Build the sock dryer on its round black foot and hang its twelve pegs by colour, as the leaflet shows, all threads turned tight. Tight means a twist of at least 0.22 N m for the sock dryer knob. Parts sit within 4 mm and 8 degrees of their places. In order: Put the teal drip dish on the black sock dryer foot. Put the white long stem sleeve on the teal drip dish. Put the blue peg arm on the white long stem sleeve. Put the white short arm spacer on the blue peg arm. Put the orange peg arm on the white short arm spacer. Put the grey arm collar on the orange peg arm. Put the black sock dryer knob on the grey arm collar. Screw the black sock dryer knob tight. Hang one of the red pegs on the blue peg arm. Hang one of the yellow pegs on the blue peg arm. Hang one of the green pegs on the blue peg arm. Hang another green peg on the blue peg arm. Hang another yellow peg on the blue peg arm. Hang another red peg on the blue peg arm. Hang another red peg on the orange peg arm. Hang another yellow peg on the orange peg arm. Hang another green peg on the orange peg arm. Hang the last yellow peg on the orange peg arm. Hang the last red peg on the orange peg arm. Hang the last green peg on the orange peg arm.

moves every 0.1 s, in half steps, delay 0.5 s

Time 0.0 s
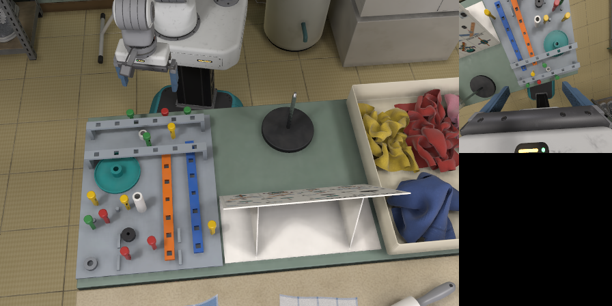C559 R451721428500600499401500513110e454634517

hold
R500504500
R500518500e500518500
R500536500e500536500
R500550500e500548500
R500556500e500546498
R500552500e500544498
R500544500e500544500
R500540500e500544502
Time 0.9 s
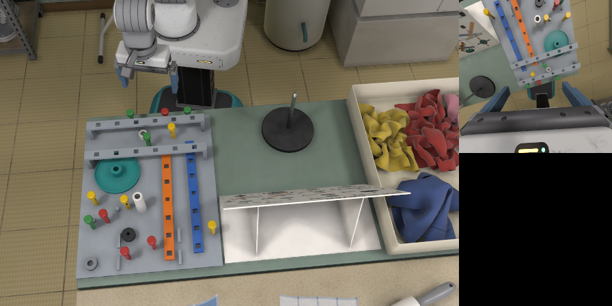C559 R451723428500600499401500513110e454635517

R500538500e500544502
R500526500e500538504
hold
hold
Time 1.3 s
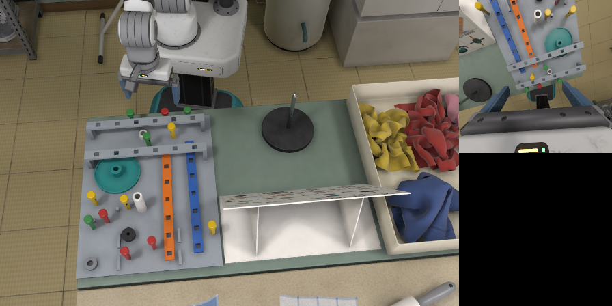C559 R451734428500600499401500513110e454645516

hold
hold
hold
R498512500500500500460
